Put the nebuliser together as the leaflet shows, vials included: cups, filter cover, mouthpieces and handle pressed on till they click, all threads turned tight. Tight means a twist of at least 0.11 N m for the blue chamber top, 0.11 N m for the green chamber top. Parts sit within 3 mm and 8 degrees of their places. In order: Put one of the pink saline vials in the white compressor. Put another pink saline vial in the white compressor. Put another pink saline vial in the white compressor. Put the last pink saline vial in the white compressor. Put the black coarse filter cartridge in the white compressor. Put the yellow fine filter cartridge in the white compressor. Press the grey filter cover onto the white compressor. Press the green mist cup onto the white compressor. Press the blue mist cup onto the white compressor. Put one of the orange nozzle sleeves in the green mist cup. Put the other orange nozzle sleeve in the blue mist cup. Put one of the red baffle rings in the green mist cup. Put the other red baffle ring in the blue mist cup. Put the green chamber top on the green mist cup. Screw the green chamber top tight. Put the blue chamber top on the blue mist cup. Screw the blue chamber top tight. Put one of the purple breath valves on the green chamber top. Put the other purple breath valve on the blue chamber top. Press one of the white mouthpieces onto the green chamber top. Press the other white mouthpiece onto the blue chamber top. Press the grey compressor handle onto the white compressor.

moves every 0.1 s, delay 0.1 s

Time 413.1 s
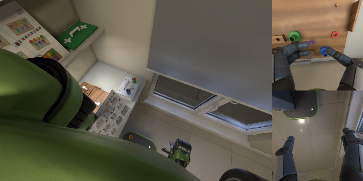C563 R563732237505599510542489590126t500425646i512574647m488574647e535642175 L343723308500600500441500420038t500528630i512473631m488473630e428651282 E525562

L483520464
L491522479
L496519489
L499513496
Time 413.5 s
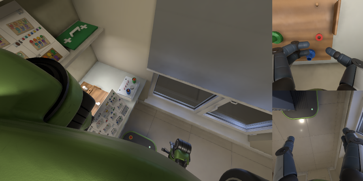C562 R563732237505599510542489590126t500425646i512574647m488574647e535642175 L337729297500600500442500418038t500528630i512473631m488473630e425651280 E525562

hold
hold
hold
hold
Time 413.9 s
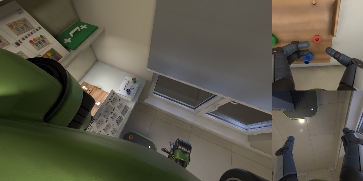C563 R563732237505599510542489590126t500425646i512574647m488574647e535642175 L337731296499600500442500418038t500528630i512473631m488473630e424650280 E525562

hold
hold
L502499500
hold
hold
L502499500
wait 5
